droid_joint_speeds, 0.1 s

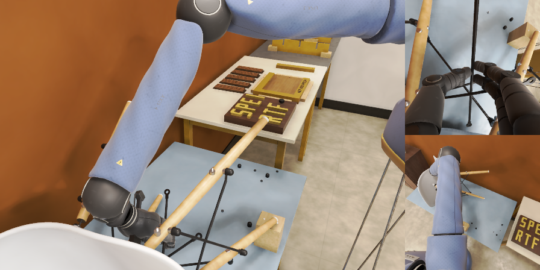R joints 96 -2 -143 69 -72 38 -17, 759 -94 171, -39 -35 -85, -92 24 32, 1, tips 0 -13 176, 15 10 178, -15 11 178. Torso joints 749. Base. Camera 681 533 889, -5 -86 -51, -100 6 0

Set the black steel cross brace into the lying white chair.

[0.05, 0.08, 0.01, 0.08, 0.09, -0.05, -0.15, 1.00, 0.000, 0.000, 0.000, 0.000, 0.000, 0.000, 0.000, 0.000, 0.000, 0.000, 0.000, 0.000, 0.00]
